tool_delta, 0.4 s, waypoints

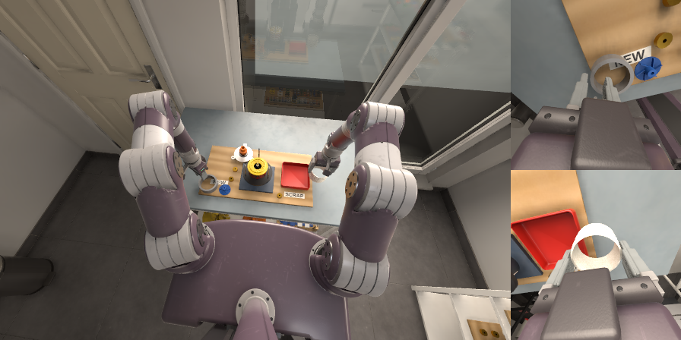R 305 780 439, 0 100 0, 99 0 -13, 84. L -259 808 431, 1 100 1, 80 0 -59, 30. Base. Head 7 60. Camera 884, 0 87 49, 100 0 0

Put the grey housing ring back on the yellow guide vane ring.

R500501500500500500490 L496494545501500501500 B500500500
